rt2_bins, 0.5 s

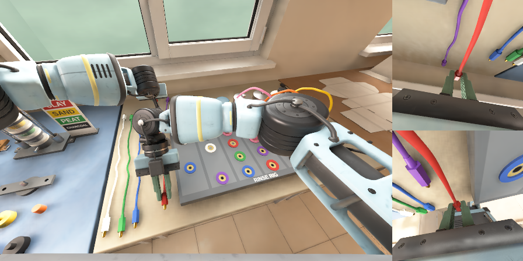R 340 91 39, -65 -13 -75, 19 -98 1, 16. L 742 188 84, 65 16 -74, -21 98 2, 16. Base. Head 0 48. Camera 227 0 435, 67 0 -74, 0 -100 0

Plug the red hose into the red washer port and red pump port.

0 132 121 163 130 120 129 255 119 119 219 126 137 130 255 128 128 128 128 128
